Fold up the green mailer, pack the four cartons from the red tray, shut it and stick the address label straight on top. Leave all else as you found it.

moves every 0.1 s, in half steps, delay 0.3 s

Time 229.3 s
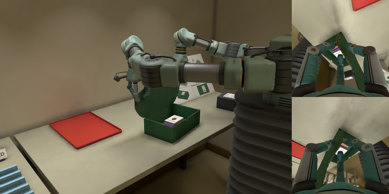C520 R543598582491599489577500436031t500477646i521512647m480512647e616560576 L492599520509599511423500564032t500524646i521488646m479488646e509550446

Rt500505500i496497500m505497500 Lt500496500i496502500m504502500
Rt500505500i495498500m505497500 Lt500496500i496502500m504502500
Rt500505500i495498500m505497500 Lt500496500i496502500m504502500
Rt500505500i495498500m505497500 Lt500496500i496503500m504503500
Rt500500499i495497500m505497500 Lt500496500i496503500m504503500
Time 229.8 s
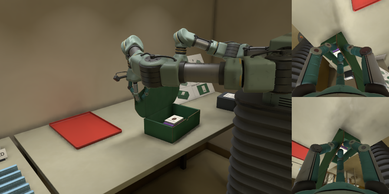C520 R543599582491599489577500436018t500484647i516509647m486508647e616560576 L492599520509599511423500564021t500518646i516490646m484491646e509550447

Rt500499500i495497500m506497500 Lt500496500i496503500m504503500
Ri495497500m501499499 Lt500496500i496502500m504503500
Ri495497500 Lt500501500i496502500m505503500
Rt500505498i494496496m508495495 Lt500501500i495503500m500500499
Rt500514492i484490487m520489487 Li495503500
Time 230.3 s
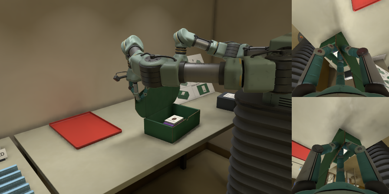C520 R543599582491599489577500436005t500487647i508505647m493504648e616560576 L492599520509599511423500564007t500512647i510494647m490494647e509550447

Rt500522487i475486478m529484478 Lt500495498i495504497m507504497
Rt500522486i474486477m529484476 Lt500486493i485509489m518510490
Rt500521487 Lt500478487i477514479m527515480
Lt500477486i474515476m527516477
Li474515477m527516477
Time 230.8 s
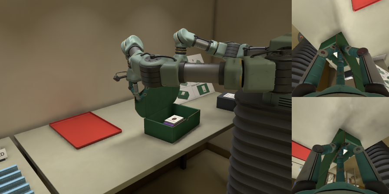C520 R543599582491599489577500436000t500489646i506502646m495502646e616560576 L492599520509599511423500564002t500512647i506496647m493496646e509550447

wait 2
R503496500 L502498499
hold
L500498500
R502496499
hold
R500494500 L500496497
hold
R502496499500504500500 L503496497500498500500
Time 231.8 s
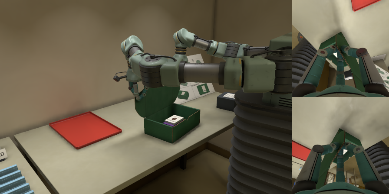C520 R543599582491599489577500436000t500489646i506502645m496502646e616560576 L491599520509599511423500564000t500510646i505497646m495497645e509550447

R508496494500516500500 L506496495500486500500
R512496490500528500500 L512496493500472500500
R514496486500538500500 L515496490500462500500
R513496484500542500500 L519496489500458500500
R512496483500544500500 L519496489500456500500
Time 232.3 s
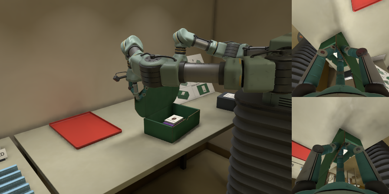C520 R543599582491599489575500434000t500489646i506502645m496502646e615560576 L491599520509599511422500562000t500510646i505497646m495497645e509550447

R512496483501544502500 L519498492501456502500m526516478
R510496481501544502500 L521498493501456502500
R509498480501544502500 L522498495501456502500
R508498478500544503500 L523496496503456500500
R508498475500542503500 L524496498503458500500
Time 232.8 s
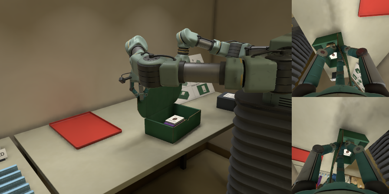C520 R545599580488599493552500415000t500489646i507501646m497503646e620560579 L494599518504599513407500536000t500510646i506498646m496496645e507549442

R507496474500542503500 L528498500503458500500
R504496473500542503500m524483478 L528498500503458500500
R501496470501542504500 L529498504504458502500
R500498469499542506500 L529498504506458501500
R500498469501542507500 L531500506507458502500
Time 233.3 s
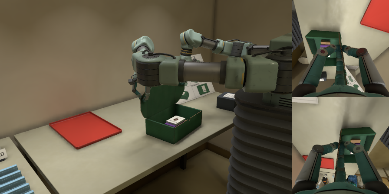C520 R547599577485599499522502403000t500488646i508499645m499503645e624558581 L498599517498599515400498504000t500510646i507499646m498496645e506547438

R500500469501542507500 L531502506507458502500
R500500469501542507500e495504497 L529502507507458502500
R500502472502542509500e495506497 L528504505507458502500
R500504472502540509500e495504497 L528506505508460504500
R500504472503540510500 L528506505509460505500
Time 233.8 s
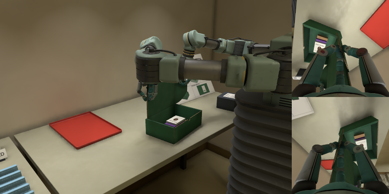C520 R548599572482598505490504401000t500488646i508500645m498502645e626556582 L502599517491598516404496472000t500511646i507499646m497497645e506544437

R500506472502540512500 L528508505512460505500
R500506472503540513500 L528508505512460505500
R500508472501540514500 L528510505514460504500
R500508472503540516500 L528510505515460506500
R500510472503538516500 L526512507516460507500
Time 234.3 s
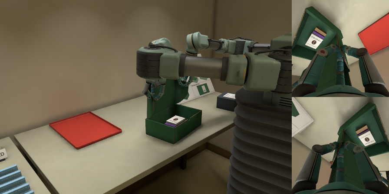C520 R548600567479597514459504409000t500488646i507500645m498502645e626556582 L507600518483597518418496443000t500511646i507499646m497497645e506541437

R501512473505536519500 L527514504518464509500
R508518472511526522500 L527520495520474515500
R518526472517516527500m526485477 L530528486523484522500
R525532471523506531500 L532534479526494528500
R528536471526500531500 L531536477526500531500
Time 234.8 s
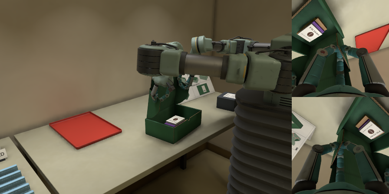C520 R548601563473593523434499425000t500488646i507500645m497502645e625555582 L512601518472593522439500421000t500511646i506499646m497497645e507540439

R528538474528496531500 L529538479526504531500
R526540476530494530500 L526540478524506532500
R525540477529492528500 L525542480524508535500
R522538479527492527500 L523538481522508533500
R517526486521494519500 L518526488515506524500
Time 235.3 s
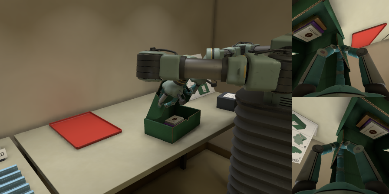C520 R553607558456581539429496429000t500488646i507500645m497502645e629562583 L517607515453581536444504418000t500511646i506498646m497497645e506545437

L513514494
hold
L506500501
hold
Lt500483490i479511484m519512484
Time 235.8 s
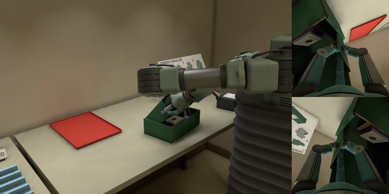C520 R556613555442565549433496426000t500488646i507501645m497502645e633574581 L520614512441565548440504420000t500511646i506498646m497497645e506557437

L504498499t500494497i492504495m507504495
L506496498498502501500t500501500i501500500m499500500
L507496496t500502500i502499500m499499500
L509494492498504501500t500502500i503498500m498499500
L515488487497504500500t500503499i503498499m497499499
L522482479493504498500t500512499i511492500m487493500
L530476473492504496500t500520500i518488501m480489501
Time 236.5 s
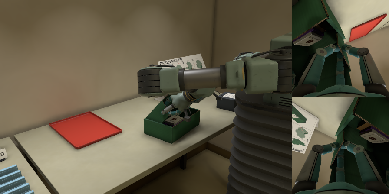C520 R557614555442564550433497426000t500488646i507501645m497502645e633575581 L521614511441565548439503421004t500514647i508497646m494496646e507557437

L533474470491504495500t500524500i523486501m475486501e497466503
L528478474491504495500t500525500i524485500m475486501
L519486479493502495500t500525500i524485500m475486500
L509492482t500525500i524485500m475486500
L496494477498500494500t500526500i524486500m471484499
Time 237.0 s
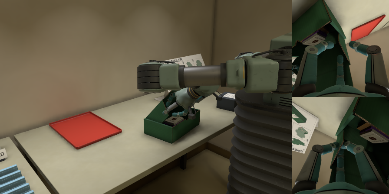C520 R557614555442564550433497426000t500488646i507501645m497502646e633575581 L526610507444568547437501423053t500538647i529484647m472484646e506554437

L474494459497504487500t500516500i518490499m472485497
R502500496 L453494437498510478500t500508499m477488495
R502500496 L437488420500514474500m485493495
L434476417500518474500t500501500
L447440432494524471500m499500499
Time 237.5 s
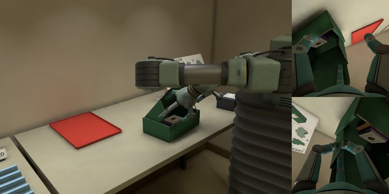C520 R556614555441564550433497426000t500489646i507501645m497502646e633575581 L525609501449573545435501424132t500574647i563464647m434461647e505550433

L464404457484530469500m508505503
L483376488480536467500m510505503
L494370518479540468500m508504503
L506384560478540477500
L514404598477538485500
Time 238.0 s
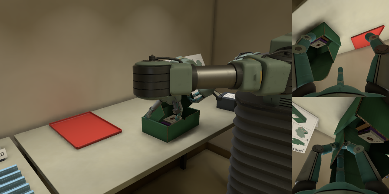C520 R556614555442564550433497426000t500488646i507501645m497502646e633575581 L514599487473584547425512434139t500575647i565463646m429459645e506543395

L521426628476534494500
L522442640476532496500
L525468646480526498500
L523494647484518500500
L521516648488512502500
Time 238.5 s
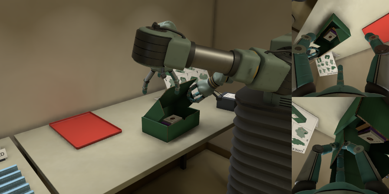C520 R556614555442564550433497426000t500489646i506501645m497502646e633575581 L515578503497593536412514454134t500575647i565463646m434462647e506525409

L520524647490510503500
L523528631493508504500
L525530606493506504500e553522620
L529536557497504503500
L531536513
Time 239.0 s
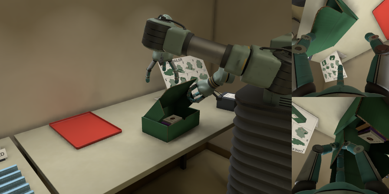C520 R556614555442564550433497426000t500489645i506501645m497502646e633575581 L520578535501597524407510465134t500575647i565463646m435462647e512522446

L524528488
hold
L504504492500500500500
hold
hold
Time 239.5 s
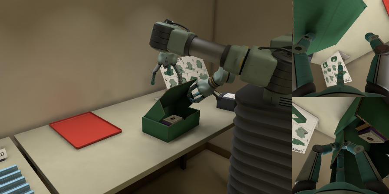C520 R557614555442564550433497426000t500489645i506501645m497502646e633575581 L526585544500598522406508467134t500575647i565463646m435462647e518525461

hold
R502496496500504500500t500517490i478489483m522487482 L499502506500508500500i502500500
R503494495502508499500t500507497i491496495m509495495 L499504511501516502500
R506492492502510499500t500499500i501500500m499500500 L498504510501516502500
R510488490500508497500t500498500i501501500m498500500
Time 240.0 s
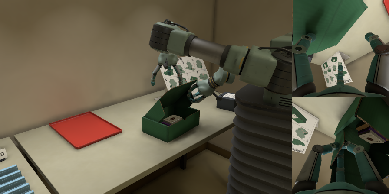C520 R557614555442564550433497426000t500489645i507501645m497502646e633575581 L526586544501598522406508467134t500575647i564462646m435462647e518526460

R520482481498504494500t500497499i502501499m498501499 L502498499
R528476474498500491500t500497499i503501499m498501499
R534474469497498490500t500488500i511507500m487507500
R531476472497496490500t500481501i520513500m479511500
R523482478496498493500t500475501i524516501m474514501
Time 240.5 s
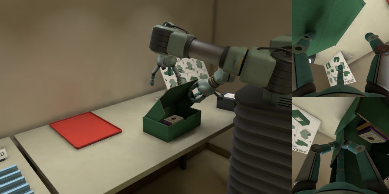C520 R559612553446566552429498429005t500485646i509503646m494504646e630575580 L525587546502598522404508475135t500575647i565462647m435462647e518528462

R518488488496498495500t500484501i517511501
R522492505493498498500t500494500m487507500
R536494525489496496500i503502500m491505500
R556496549480492491500
R570498572473488489500m495501500
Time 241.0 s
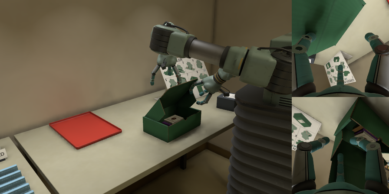C520 R564609549449570549431500428060t500459647i533519647m470518647e628570580 L525586546502598522404508475134t500575647i564463647m435462647e518528462

R565500594471482490500
R545506608474474493500m500499500 Li503500500
R506510620478466492500m503499500
R470512624479460487500e564490502 L502500496500500500500i503499499
R427508615483456483500 L507506489498500501500
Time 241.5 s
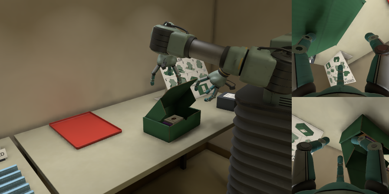C520 R576610562451580533436492423067t500460646i535520647m462521647e653569588 L526587546502598522404508475134t500575647i564463647m435462647e518528462

R397504601490454482500 L513516481496498501500i502498499
R381498585494454484500m501499500 L521526475494498502500
R382498574497456484500 L524530472493498504500
R390496552498462488500 L530538470491500505500
R396498519498470491500 L534546466489500506500i502499499
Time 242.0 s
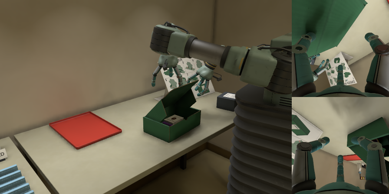C520 R565613587454589508460487409065t500460646i535520647m465521647e664566589 L527588544502598520404507474134t500575647i565463647m435462647e518528462

R407500478501480494500 L537556467489500506500
R416502442 L536562465489498506500
R425502422 L533564468489498506500
R431502414 L530566470489498506500
R439506420 L526568476491500505500
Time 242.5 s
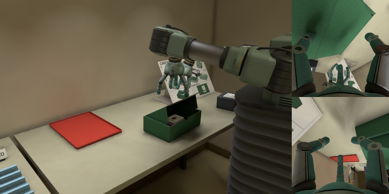C520 R542613593461592495481486403064t500460646i535520647m465520647e637565585 L533598538498599513404501473135t500575647i565462646m435462647e518529462

R447512430 L522566479493500504500i501501500
R453516440 L519564482494500499500
R457518445 L516560484
R469514456 L511546488
R481508471 L506526492
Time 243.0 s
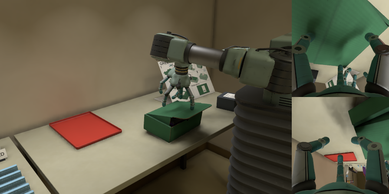C520 R528615577461592495482487402064t500460646i535520647m465520647e623566579 L539613533495600506404496472135t500575647i566462646m435462647e519535465

hold
Li500501500
hold
Li499500501
R503502495
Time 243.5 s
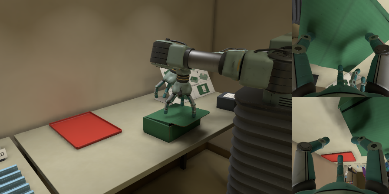C520 R523618570461592496482488402064t500460646i535520647m465520647e616568575 L541620531495600505404497472135t500575647i566462646m435462647e518540466

R507516489 L500498497500500500500
R510526487 Li499500500
R508528488
R506524492 L503504497499500498500
R503520495 L509514495492502494500i499500500
R503520497 L512522493
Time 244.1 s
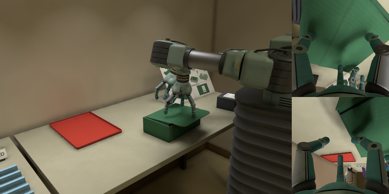C520 R523620569461592496482488402064t500460646i535520647m465520647e617569575 L541621531496600504404497472135t500575647i565462647m435462647e518541466

R502518499500500500500 L514524491497500497500e505514509
Ri504501502 L512520490505500506500
Ri505500503 L511516488514500514500
Ri506500503 L510512490521500522500
R499512498i507500504 L507510489525500524500
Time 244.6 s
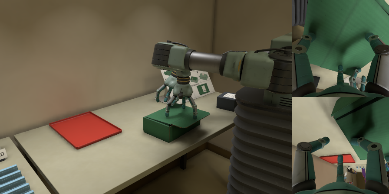C520 R524623568461592495482487403062t500460646i531520644m465520647e618572575 L543624530499600501404499473134t500575647i564463647m435462647e519543467

Ri508500504 L508512491525500524500i501500500
Ri509501504 L506514492525500524500
L506514492524500526500
Ri510501504 L505514493524500526500i502499500
Ri511501504 L506514492524500526500
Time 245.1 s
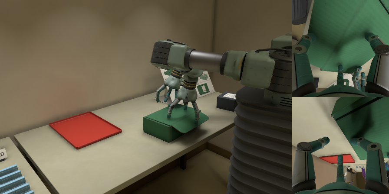C520 R524623568461592494482486403062t500460646i531520645m465520647e617571574 L544626529485598514404490472134t500575647i564463647m435462647e518541466

L510514490526500525500
Ri512502503 L511514485526500525500
L514514483526500525500
Ri513502503 L513514484526500528500
L514510489527500527500
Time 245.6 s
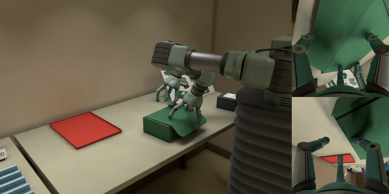C520 R524623568461592494482486403062t500460646i532519646m465520647e617571574 L545628528470591528407479470135t500575647i565462647m435462647e519543467

Ri514502503 L512506490522500521500i499501500m501500500
Ri514503503 L508502494513500513500i499501500
hold
Ri515503503
hold
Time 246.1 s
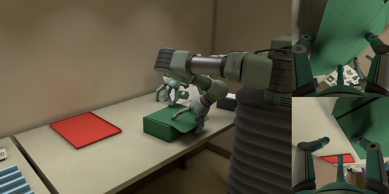C520 R524623568461592494482486403063t500460646i532519646m465520647e617571574 L548631525454576545412468465135t500575647i566462647m434462647e522550471

Ri516503502
R500506497 L499498498499500498500
R498486494 L499496498497500497500
R478472495i516503502 L499494498496500495500
R445468496 L500494497496500495500
R416480499i505502500 L502492496496500495500
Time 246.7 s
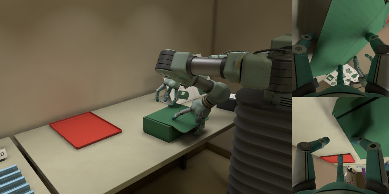C520 R524623569461592494482486403063t500460646i533519647m465520647e617571574 L548631525452574547413466464134t500575647i565463647m435462647e523551472

R402500495i491499499 L501492494496500495500
R417524488i488498498 L501494494495500494500
R448544484i490498498 L500494497
R479548484i495499499 L499492498492500494500
R500538487 L499490498490500490500
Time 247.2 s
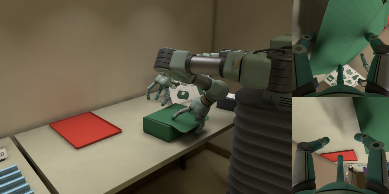C520 R510620568461592495482487402069t500460646i543522648m465520647e605567567 L548630525455577544412468465134t500575647i565463647m435462647e522549471

R508518491 L497486503
Ri499500500 L494488505497500497500
L489482509503500503500
L489472509504500505500
L486458511
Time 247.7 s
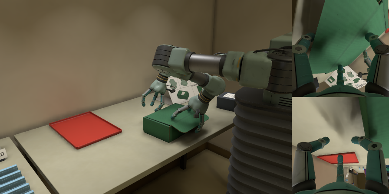C520 R505628566461592495482487402065t500460646i535520647m465520647e598570559 L547629525459582540410471467134t500575647i565463647m435462647e520546469

L486452514500500500500i498501501
L481450518496498495500
L478452521494498492500i496502502
R503498495i505503501 L473454527492500491500i494503502
Ri507504501 L469460531492500491500
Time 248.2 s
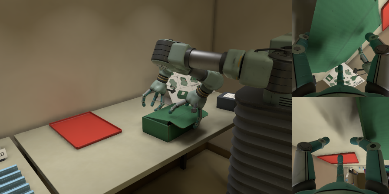C520 R505628566461592495482487402062t500460646i532519646m465520647e599571559 L545623527458581541411470467136t500575647i568461645m435462647e520541468

Ri508505501 L466470534492500491500i491504503
Ri510506501 L464484532492500491500i490505504
Ri511506501 L467496530491500492500i491505504
Ri512507501 L470506527492500494500i491505504
Ri513508501 L475512523490500490500
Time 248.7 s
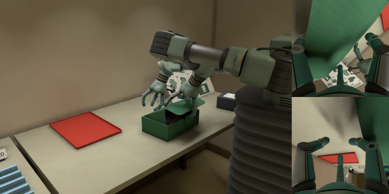C520 R505628566461592496482488402060t500460646i529517646m465520647e599571559 L539615532464587535409475468137t500575647i568460645m435462647e519533465

Ri514508501 L480518519487500485500i491505503
Ri515509501 L482522515482500481500t500496501
Ri516509501 L485526513481498480500i491506504m506499502
Ri516510500 L488530510479498478500t500492502m508499502
Ri517510500 L488534507480498475500t500489503i490506504
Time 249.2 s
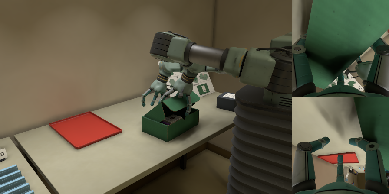C520 R505628566461592496482488402060t500460646i530517646m465520647e599571559 L535615537470591529407479470141t500580645i566462646m430463645e519534465

Ri517510500 L489536506477498472500t500489504i490505503m512500504
Ri517509500 L493536504477498472500t500487505i488506503m516504505
Ri517509500 L497536500477498472500t500483505i483509503m521507505
L502532496478498474500t500483504i482511503m522509505
L508534491478500474500t500482504i482510503m522509505
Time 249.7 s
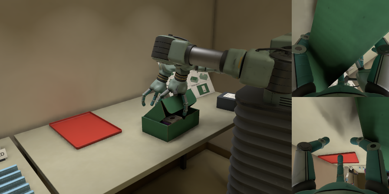C520 R505628567461592496482487402063t500460646i533519647m465520647e598570559 L532618540480596518405486472142t500582644i566462646m428463645e520537467

L513532484481500477500t500484504i487508502m519507504
Ri510505499 L513514484t500492502i494504501m511503502
Ri509504499 L515504480488498489500t500494501i497501500m508501501
Ri507503500 L518482478t500496501i499500500m506498501
Ri503500500 L518454478t500497501i501500500m505497501
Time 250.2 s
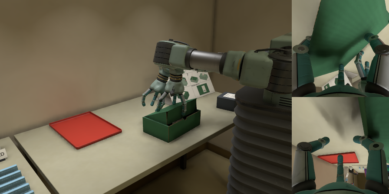C520 R505628566461592495482487402068t500460646i540523647m465520647e598570559 L532621540492599507404495473125t500574647i557468648m436468647e521542470

Ri495497500 L519428479495500494500t500499500i501500500m503497501
Ri490495500 L519410482t500501500
Ri490495500 L516420484t500503499i504497499m496497499
Ri493496500 L511448491i505497499
Ri496498500 Li504498499
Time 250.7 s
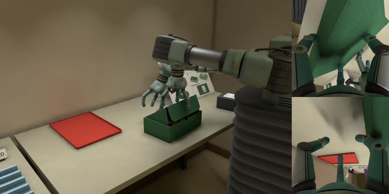C520 R505629566461592495482487402070t500460646i543524647m465520647e599571559 L535614536496600503404497473126t500572647i561465647m439465648e521537468

hold
hold
hold
R506496495 L516498484506500508500
R508496494 L528498471513500513500
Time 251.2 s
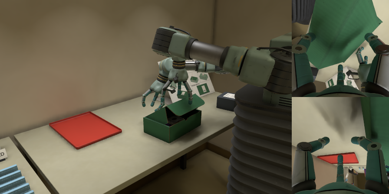C520 R505629566461592495482487402064t500460646i535520647m465520647e599571559 L537606535497600503404498473134t500574647i565463647m435463647e521530467

R509496492 L538500464518500519500
R509496492 L536502465519500520500
L530508473519500520500e498480488
L519512482519500520500e499492496
L510516490518500519500e500502500
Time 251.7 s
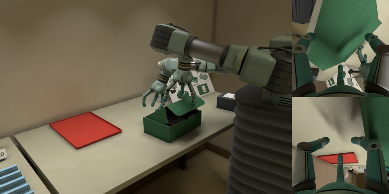C520 R506628565461592495482487402064t500460646i534520647m465520647e600571560 L541606531489599510404492472134t500574647i565463646m435463647e519527464

L503518497519500520500e498512504
L497518503518502519500e499516506
L494518508518502519500
L487520513516500516500
L483522517512500511500
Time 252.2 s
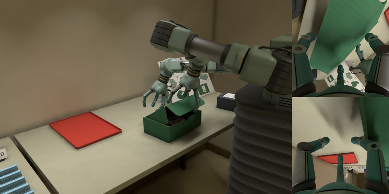C520 R506629565461592495482487402064t500460646i534520647m465520647e600572560 L543609529475594524406482471134t500574647i565463646m435463647e519525463

L477520522508500506500
L474518524503500503500i499500501
L475514523499500498500i498501501
Ri501501500 L480514519495500494500i497501501
Ri502501500 L484512516491500489500i496502501
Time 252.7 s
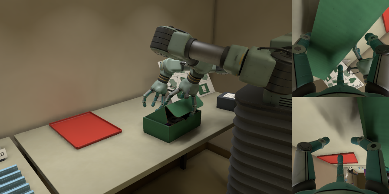C520 R506628565461592495482487402063t500460646i534520647m465520647e600572560 L539614533467588533408477469135t500574647i567462646m435463647e519530464

L489512512487500487500i495502502
L490510510484500484500
Ri503501500 L492510509484500484500i495503502
Ri503502500 L492512509484500484500
L491516508484500484500
